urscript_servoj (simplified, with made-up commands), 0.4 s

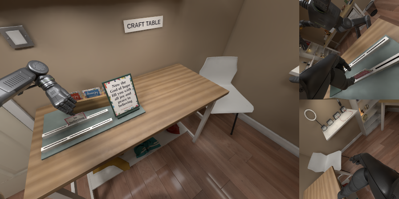R joints 5 123 27 136 -101 76 2, 429 -315 352, 84 25 -47, 4 -91 -42, 96, tips 15 -12 123, 21 106 124, 4 106 125, -13 107 122, -28 104 102. L joints 90 70 -88 59 128 -109 -139, 416 488 106, 17 -21 -96, 62 78 -6, 10, tips 15 -29 124, 15 -65 126, 6 -43 74, -10 -40 66, -21 -39 60. Torso joints 241. Base. Camera 119 20 536, 72 17 -67, 22 -98 -2
right: servoj([0.0875, 2.1507, 0.4670, 2.3803, -1.7557, 1.3186, 0.0368])
right: rq_move(0)
right: set_thumb([0.015, -0.012, 0.123])
right: set_index([0.021, 0.106, 0.124])
right: set_middle([0.004, 0.106, 0.125])
right: set_ring([-0.013, 0.107, 0.122])
right: set_little([-0.028, 0.104, 0.102])
left: servoj([1.5732, 1.2187, -1.5317, 1.0272, 2.2268, -1.8969, -2.4175])
left: rq_move(228)
left: set_thumb([0.015, -0.029, 0.124])
left: set_index([0.015, -0.065, 0.126])
left: set_middle([0.006, -0.043, 0.074])
left: set_ring([-0.010, -0.040, 0.066])
left: set_little([-0.021, -0.039, 0.060])
set_torso([0.241])
set_base([0.000, 0.000, 0.0000])

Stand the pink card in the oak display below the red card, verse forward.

left: servoj([1.5511, 1.1485, -1.5432, 0.9121, 2.2280, -1.9803, -2.4824])
set_base([0.000, 0.000, 0.0002])
